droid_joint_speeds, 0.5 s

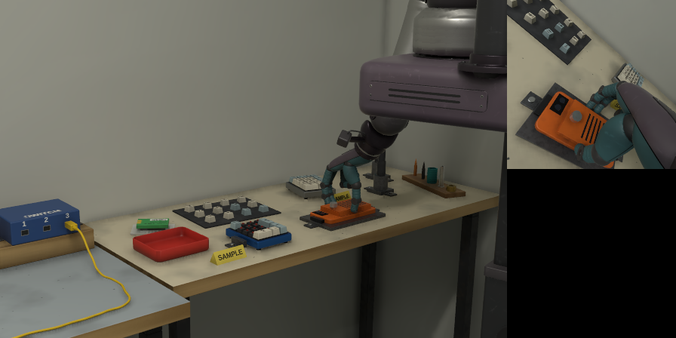R joints 60 77 17 107 -19 -31 -29, 416 -228 856, 0 0 -100, 98 -20 0, 58, tips 15 10 124, 24 82 125, 6 83 125, -10 40 66, -21 39 59. Torso joints 903. Base. Camera -442 1091 1311, 63 -74 -24, -76 -65 0

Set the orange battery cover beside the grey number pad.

[0.00, 0.00, 0.00, 0.00, 0.00, 0.00, 0.00, 0.59, 0.002, 0.018, -0.001, -0.001, -0.014, -0.001, 0.000, -0.015, -0.003, 0.000, 0.000, -0.005, 0.001, 0.000, -0.004, 0.000, 0.000, 0.000, 0.000]
